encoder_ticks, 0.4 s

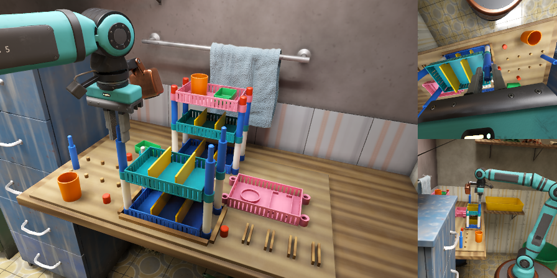R joints 6 -17 106 0 91 -20, 477 -46 254, 0 0 -100, -24 97 0, 21. Camera 111 -514 563, 75 46 -48, 55 -84 5
2120,1854,3252,2048,3082,1818,21

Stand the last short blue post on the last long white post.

2117,1860,3200,2048,3128,1821,21
